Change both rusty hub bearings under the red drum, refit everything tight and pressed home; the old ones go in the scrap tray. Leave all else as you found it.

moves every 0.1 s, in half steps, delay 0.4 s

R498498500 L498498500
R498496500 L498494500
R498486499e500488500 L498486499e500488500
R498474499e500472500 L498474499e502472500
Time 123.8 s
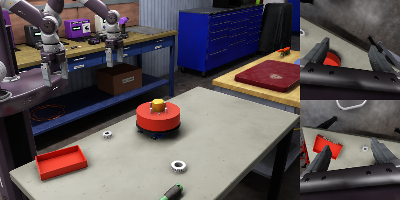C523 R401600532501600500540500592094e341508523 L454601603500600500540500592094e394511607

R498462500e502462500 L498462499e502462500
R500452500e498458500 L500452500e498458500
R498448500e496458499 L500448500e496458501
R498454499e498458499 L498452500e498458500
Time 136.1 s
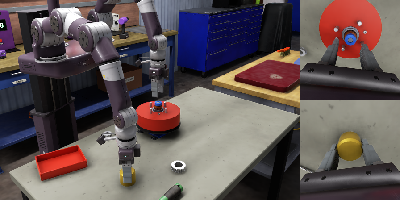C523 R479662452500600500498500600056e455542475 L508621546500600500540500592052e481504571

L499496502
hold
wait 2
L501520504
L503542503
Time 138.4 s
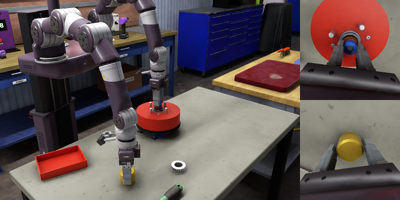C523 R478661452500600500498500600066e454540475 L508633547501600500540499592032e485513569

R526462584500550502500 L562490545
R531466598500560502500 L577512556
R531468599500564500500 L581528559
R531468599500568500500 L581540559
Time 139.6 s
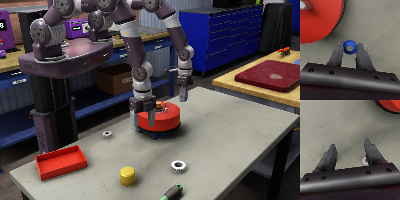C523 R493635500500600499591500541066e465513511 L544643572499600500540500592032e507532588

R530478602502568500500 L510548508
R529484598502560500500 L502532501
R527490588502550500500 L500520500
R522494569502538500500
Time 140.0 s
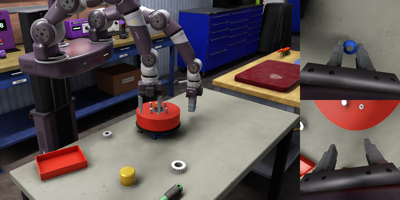C523 R501628522500600499599500487066e466509526 L555660579499600500540500592032e511551592

R513498546502524500500
R505498523502512500500
R502498508
hold
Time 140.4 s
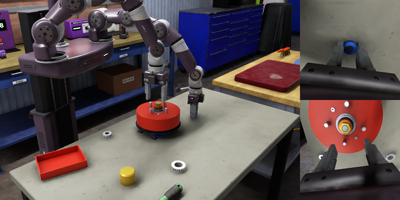C523 R507625542500600500585500447066e467510538 L556666580500600500540500592032e511557593

hold
R498500499500500500478 L496500499500500500540
L496500499500500500540
R498498499 L498498499500500500527
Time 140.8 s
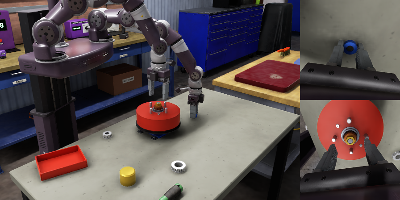C523 R508625547500600500580500440066e467511540 L556666580500600500540500592032e511557593

hold
hold
hold
R498500499500496500500 L496494499
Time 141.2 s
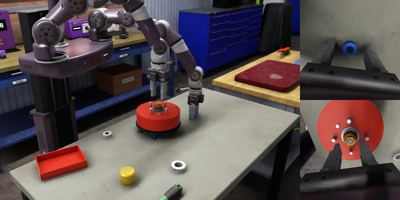C523 R509625547500600500580500440044e467511540 L556666580500600500540500592072e511557593

R498508499500486500500 L496478499
R498516499500474498500 L498458500
R498518499500468498500 L498436500
R498518499500468500500 L498420499
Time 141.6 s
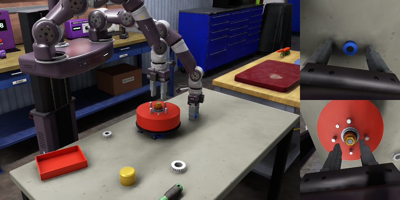C523 R509625547500600500580500440044e467511540 L556666580500600500540500592080e511557593

R496518499500468500500 L496418499500500500500
R496518499502470500500 L496426499
R498520499502478500500 L496444499
R498520499500488498500 L498462499
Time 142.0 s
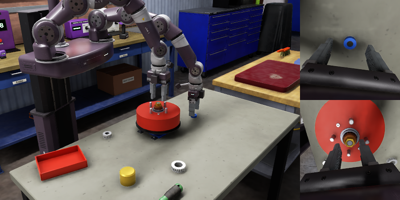C523 R509629547500600500590500457044e469515540 L556656580500600500540500592080e511544593

R498512499 L498480500
R498502500500500500500 L498492500
hold
hold
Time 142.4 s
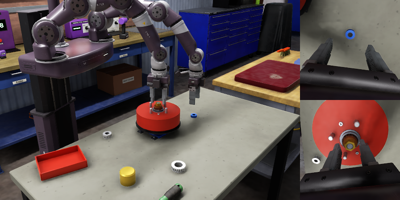C523 R508633546500600500597500476044e470518540 L556642580501600500540500592080e510533593

hold
hold
L495498497
hold
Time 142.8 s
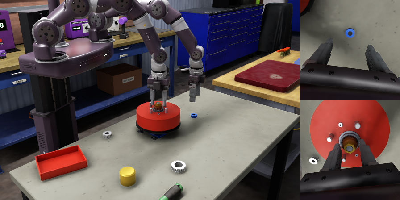C523 R509634547500600500597500477044e470519540 L556641580500600500540500592080e510532593

L497496497
L498496499
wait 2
R496498499500500500460
R496498499500500500460
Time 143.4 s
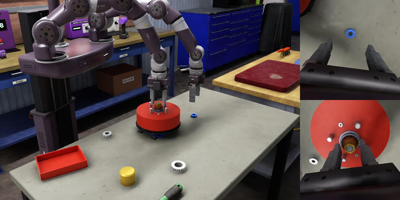C523 R509634547500600500597500477044e470518540 L556640580500600500540500592080e510532593

R498498499500500500465
hold
R498498499500476500500
R498498499502432500500
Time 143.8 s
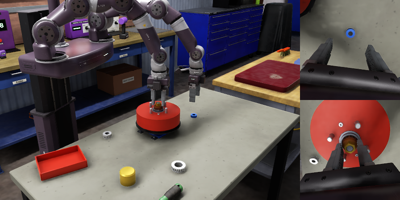C523 R508634547500600500597500477023e470518540 L556640580500600500540500592080e510532593

R498498499502402500500
R498498499502392500500
R498498499502392500500
R498498499502394500500
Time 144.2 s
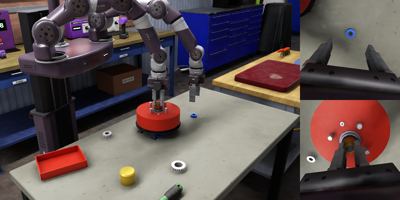C523 R508634547500600500600500499022e470518540 L556640580500600500540500592080e510532593

R498498499502394500500
R498498499502394500500
R498498499502394500500
R498498499502394500500
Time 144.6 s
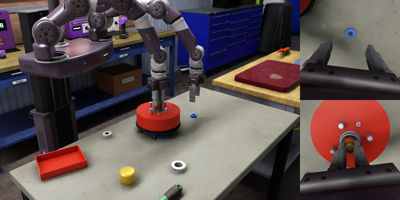C523 R508634547500600500569500572022e470518540 L556640580500600500540500592080e510532593

R498498499502394500500
R498498499502394500500
R498498499502394500500
R498498499502394500500
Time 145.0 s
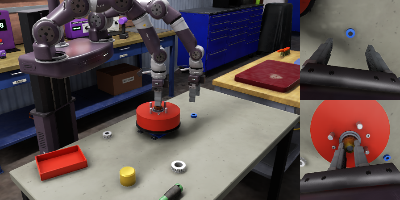C523 R508634547500600500495500600022e470518540 L556640580500600500540500592080e510532593

R498498499502394500500
R498498499502394500500
R498498499500396500500
R498498499500394500500
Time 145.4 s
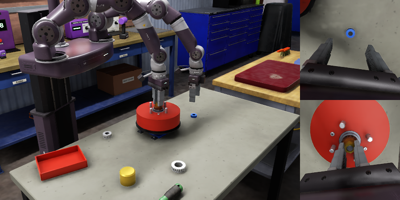C523 R508634547500600500424500565022e470518540 L556640580500600500540500592080e510532593

R498498499502394500500
R498498499502394500500
R498498499500394500500
R498498499500394500500
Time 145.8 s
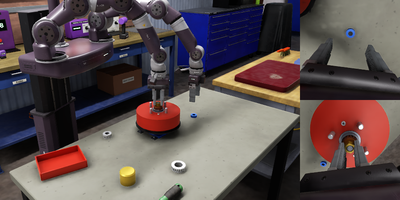C523 R508634547500600500401500490022e470518540 L556640580500600500540500592080e510532593

R498498499502394500500
R498498499502394500500
R498498499500418500500
R498498499500460500500
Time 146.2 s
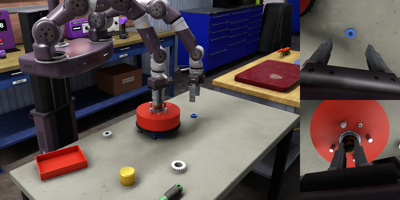C523 R508634547500600500439500421022e469518540 L556640580500600500540500592080e510532593

hold
hold
R498498499500502500513
hold
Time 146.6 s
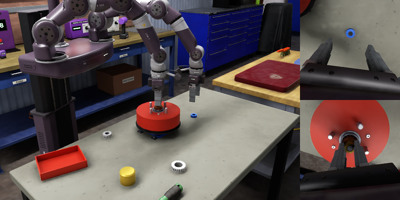C523 R508634547500600500492500400022e469518540 L556640580500600500540500592080e510532593

hold
hold
R498498499500506500500
R498498499500544500500
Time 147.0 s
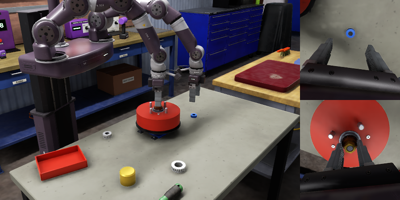C523 R509634547500600500492500400035e469518540 L556641580500600500540500592080e510532593

R498498499500584500500
R496500499500602500500
R496498501500606500500
R498498500500606500500
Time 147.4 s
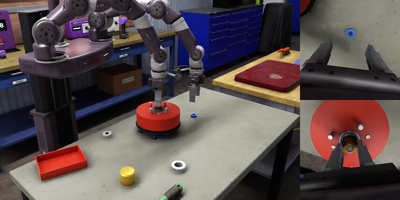C523 R509634546500600500478500403035e469519540 L556640580500600500540500592080e510532593

R498498499500606500500
R498498499498604500500
R498498499498604500500
R496498499500606500500
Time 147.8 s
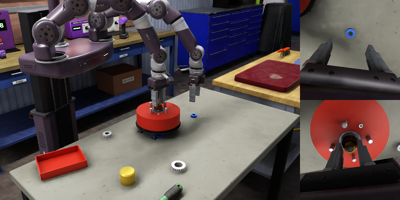C523 R509634547500600500415500448035e469519540 L556640580500600500540500592080e510532593

R496498499500606500500
R498498499500604500500
R498498500500606500500
R498498500498606500500
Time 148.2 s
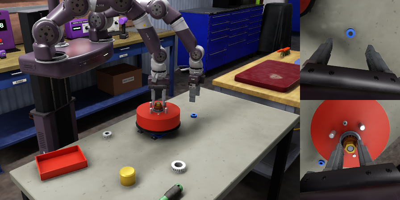C523 R508634547500600500403500525035e469519540 L556641580500600500540500592080e510532593

R498498499498604500500
R498498499500604500500
R498498499500606500500
R498498499500606500500
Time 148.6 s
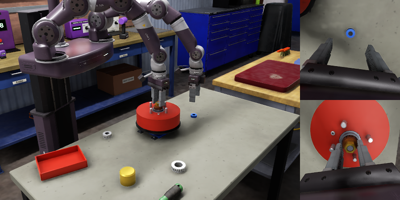C523 R508634547500600500451500587035e469519540 L556640580500600500540500592080e510532593

R498498499500606498500
R498498500500606498500
R496498501500604500500
R498498499500604500500
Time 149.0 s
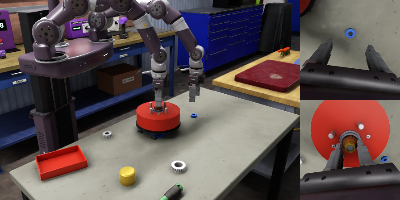C523 R509634546500600500529500596035e469519540 L556640580500600500540500592080e510532593

R498498499500606500500
R498498499500606500500
R498498499500604500500
R498498499498604500500
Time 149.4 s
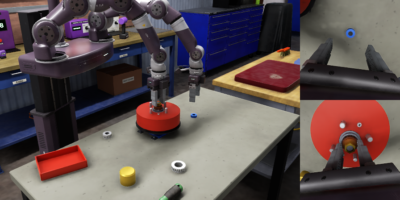C523 R509634547500600500589500546035e469519540 L556640580500600500540500592080e510532593

R498498500498598500500
R496498501500560500500
R496498499500520500500
hold
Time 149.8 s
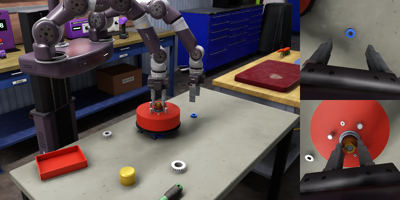C523 R509634546500600500595500467035e469519540 L556640580500600500540500592080e510532593

hold
R498500499500500498465
hold
hold
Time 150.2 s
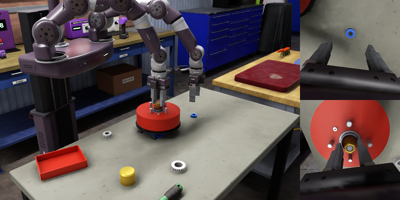C523 R509634547500600500582500443035e469519540 L556640580500600500540500592080e510532593

hold
R498498499500492500500
R498498499502456500500
R498498499502416500500
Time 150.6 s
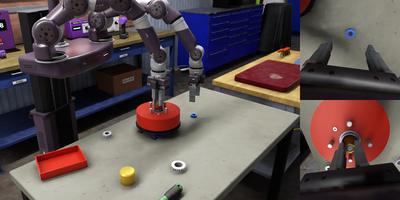C523 R508634547500600500582500443022e469519540 L556640580500600500540500592080e510532593

R498498499502398500500
R498498499502394500500
R498498499502394500500
R498498499500396500500
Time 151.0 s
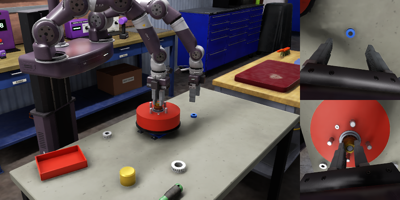C523 R508634547500600500596500473022e469519540 L556641580500600500540500592080e510532593

R498498499500396500500
R498498499502394500500
R498498499502394500500
R498498499500394500500
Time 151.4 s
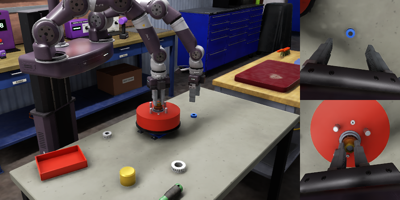C523 R508634547500600500586500551022e469519540 L556640580500600500540500592080e510532593

R498498499500394500500
R498498499500394500500
R498498499500394500500
R498498499500396500500
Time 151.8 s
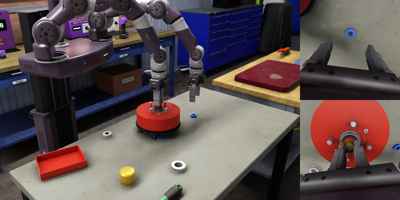C523 R509634547501600500523500597022e469519540 L556640580500600500540500592080e510532593

R498498499500396500500
R498498499500394500500
R498498499500394502500
R498498499500394502500
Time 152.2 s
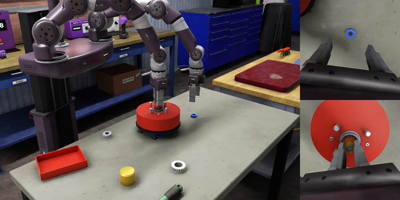C523 R508634547501600500446501584022e469519540 L556640580500600500540500592080e510532593

R498498499502394500500
R498498499502394500500
R498498499500396500500
R498498499500396500500
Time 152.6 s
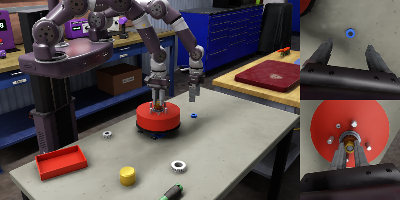C523 R508634547500600500402500519022e469519540 L556640580500600500540500592080e510532593

R498498499502394500500
R500498498502394500500
R500498498500394500500
R500498498500402500500
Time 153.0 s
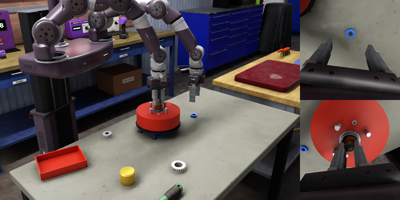C523 R508634547501600500418500443022e469519540 L556640580500600500540500592080e510532593

R500498498500440500500
R500498498500480500500
hold
hold
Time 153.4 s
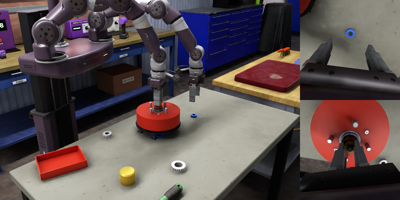C523 R508634547500600500483500401022e469519540 L556640580500600500540500592080e510532593

R500498498500500500513
hold
hold
hold
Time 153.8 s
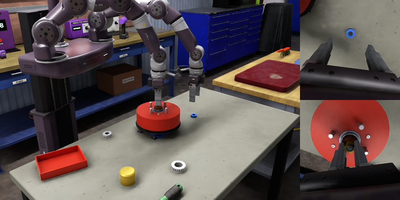C523 R508634547500600500492500400022e469519540 L556640580500600500540500592080e510532593

R494498499500508500500
R496498499500546500500
R498498499500586500500
R498498499500602500500 L498498499
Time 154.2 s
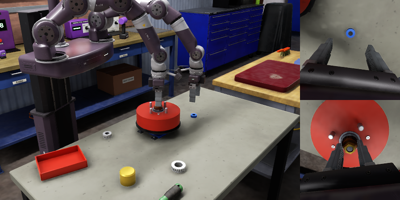C523 R509634546500600500493500400035e469519540 L556641580500600500540500592080e510532593

R498498500500604500500
R496498501500606500500
R496498499498606500500
R498498499498604500500
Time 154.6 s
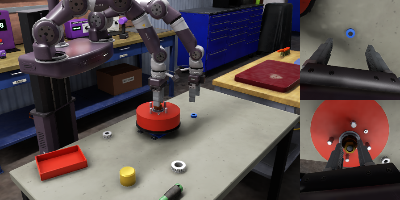C523 R509634546500600500442500418035e469519540 L556641580500600500540500592080e510532593

R498498499500604500500
R498500499500604500500
R498500499500604500500
R498498500500606500500
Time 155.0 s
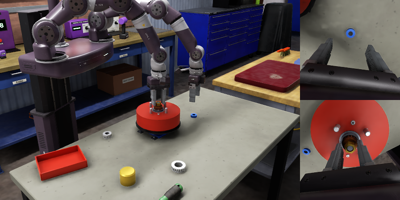C523 R509634547500600500401500485035e469519540 L556641580500600500540500592080e510532593

R496498501500606500500
R496498499498604500500
R498498499498604500500
R498498499500606500500
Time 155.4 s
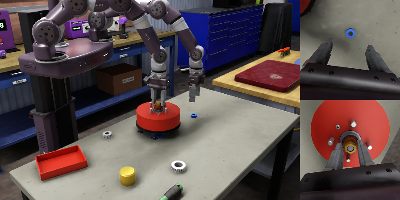C523 R509634547500600500421500561035e469519540 L556641580500600500540500592080e510532593

R498498499500606500500
R498498499500606500500
R498498500500604500500
R496498499500604500500
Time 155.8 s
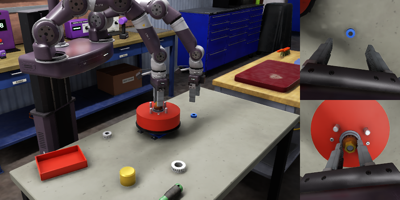C523 R509634547500600500489500599035e469519540 L556641580500600500540500592080e510532593

R496498499500606498500
R498498499498606499500e506498501 Le498504500
R498498500500604500500
R498500500500604500500
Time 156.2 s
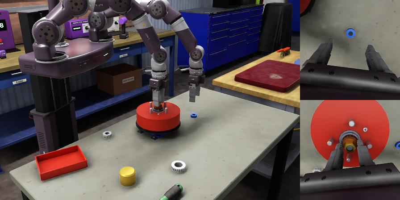C523 R509634547500600500564500577035e469519540 L556641580500600500540500592080e510532593

R498498499500606500500
R498496499500606500500
R496498499500598500500
R496498499500560500500
